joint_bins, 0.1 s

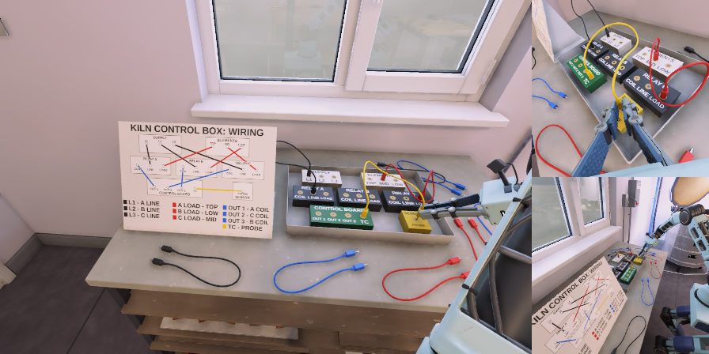R joints 36 45 -19 83 57 84 -135, 516 -249 79, 37 64 -67, 87 -50 0, 11. Torso joints 241. Base. Camera 5 142 588, 77 6 -63, 8 -100 0

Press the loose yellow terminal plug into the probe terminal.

128 129 127 128 129 128 127 0 128 128 128 128
